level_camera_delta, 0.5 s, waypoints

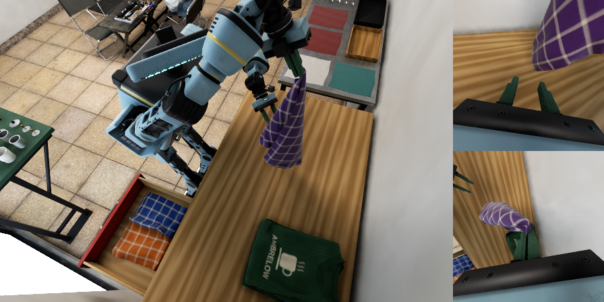R 171 429 495, 49 85 -21, 78 -53 -32, 2. L 181 888 686, 42 53 -74, -87 0 -50, 41. Base. Camera 1852, -5 86 51, 100 5 0

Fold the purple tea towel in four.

R500500500501499501498 L500500500501500501500 B500500500
